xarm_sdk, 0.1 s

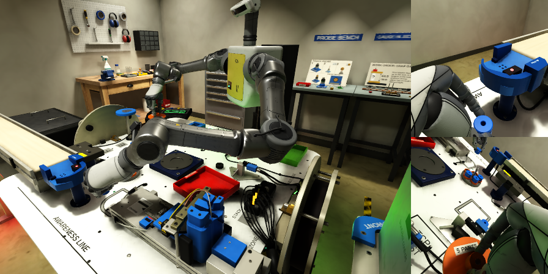R 529 -50 120, 0 0 -100, 59 81 0, 12, tips 15 31 134, 16 70 135, 7 48 68, -11 47 60. L 715 488 80, 20 -54 -82, -94 -33 -1, 12, tips 15 -31 134, 17 -70 135, 7 -48 68, -11 -46 61. Base. Camera 563 1048 450, -24 -88 -40, -97 26 0
right.set_servo_cartesian([529.3, -50.3, 119.6, -179.8, 0.0, 143.6])
right.set_gripper_position(94)
right.move_thumb(15.4, 31.4, 133.9)
right.move_index(16.2, 69.8, 135.2)
right.move_middle(7.4, 48.4, 67.6)
right.move_ring(-10.8, 46.8, 60.4)
left.set_servo_cartesian([714.8, 488.2, 79.7, -179.5, -35.3, -70.8])
left.set_gripper_position(100)
left.move_thumb(15.3, -30.5, 133.7)
left.move_index(17.1, -69.8, 135.2)
left.move_middle(7.1, -48.1, 68.2)
left.move_ring(-10.6, -45.8, 60.9)
base.move(0.0, 0.0, 0.0)

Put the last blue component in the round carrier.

right.set_servo_cartesian([529.2, -50.2, 119.8, -179.8, 0.0, 143.6])
right.set_gripper_position(0)
right.move_thumb(17.5, 41.5, 131.7)
right.move_index(17.8, 58.5, 132.1)
right.move_middle(7.4, 48.5, 67.6)
right.move_ring(-10.8, 46.9, 60.4)
left.set_servo_cartesian([684.2, 444.0, 84.4, -179.8, -35.9, -75.6])
left.set_gripper_position(0)
left.move_thumb(16.1, -39.9, 131.2)
left.move_index(18.3, -59.7, 132.5)
left.move_middle(7.1, -48.1, 68.1)
left.move_ring(-10.6, -45.8, 60.8)
